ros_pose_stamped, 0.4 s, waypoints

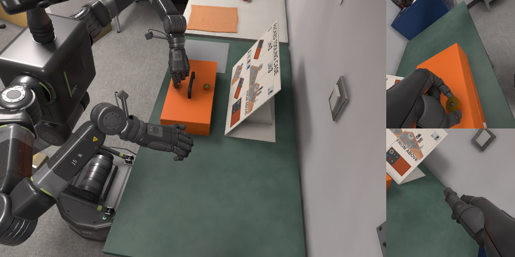R 477 -235 192, 17 5 -99, 95 26 17, 0, tips 64 96 79, 23 77 104, 5 80 110, -13 75 105, -31 66 89. L 399 174 92, 0 0 -100, -30 95 0, 12, tips 17 -29 124, 16 -67 125, 6 -45 62, -10 -43 56, -22 -41 51. Base. Camera 620 -692 862, -11 63 -77, 99 17 0
right_pose: {position: {x: 0.4771, y: -0.2348, z: 0.1919}, orientation: {x: 0.604, y: 0.792, z: 0.068, w: 0.052}}
right_gripper: {position: 0.0000}
right_thumb: {thumb_x: 0.0641, thumb_y: 0.0960, thumb_z: 0.0793}
right_index: {index_x: 0.0228, index_y: 0.0767, index_z: 0.1036}
right_middle: {middle_x: 0.0051, middle_y: 0.0804, middle_z: 0.1099}
right_ring: {ring_x: -0.0129, ring_y: 0.0751, ring_z: 0.1045}
right_little: {little_x: -0.0309, little_y: 0.0658, little_z: 0.0894}
left_pose: {position: {x: 0.3995, y: 0.1741, z: 0.0916}, orientation: {x: -0.152, y: 0.988, z: 0.001, w: 0.001}}
left_gripper: {position: 0.0117}
left_thumb: {thumb_x: 0.0166, thumb_y: -0.0293, thumb_z: 0.1240}
left_index: {index_x: 0.0155, index_y: -0.0668, index_z: 0.1250}
left_middle: {middle_x: 0.0063, middle_y: -0.0452, middle_z: 0.0624}
left_ring: {ring_x: -0.0101, ring_y: -0.0431, ring_z: 0.0558}
left_little: {little_x: -0.0218, little_y: -0.0415, little_z: 0.0511}
base: {forward: 0.0000, left: 0.0000, turn_left: 0.000}

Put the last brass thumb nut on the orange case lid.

right_pose: {position: {x: 0.4774, y: -0.2348, z: 0.1918}, orientation: {x: 0.604, y: 0.792, z: 0.068, w: 0.052}}
right_thumb: {thumb_x: 0.0635, thumb_y: 0.0961, thumb_z: 0.0796}
right_index: {index_x: 0.0228, index_y: 0.0768, index_z: 0.1036}
right_middle: {middle_x: 0.0047, middle_y: 0.0803, middle_z: 0.1095}
right_ring: {ring_x: -0.0129, ring_y: 0.0749, ring_z: 0.1042}
right_little: {little_x: -0.0309, little_y: 0.0659, little_z: 0.0895}
left_pose: {position: {x: 0.3993, y: 0.1733, z: 0.0906}, orientation: {x: 0.251, y: 0.968, z: 0.001, w: 0.000}}
left_gripper: {position: 0.0000}
left_thumb: {thumb_x: 0.0162, thumb_y: -0.0429, thumb_z: 0.1202}
left_index: {index_x: 0.0178, index_y: -0.0516, index_z: 0.1212}
left_middle: {middle_x: 0.0063, middle_y: -0.0452, middle_z: 0.0623}
left_ring: {ring_x: -0.0102, ring_y: -0.0434, ring_z: 0.0556}
left_little: {little_x: -0.0211, little_y: -0.0406, little_z: 0.0517}
base: {forward: 0.0000, left: 0.0001, turn_left: 0.000}
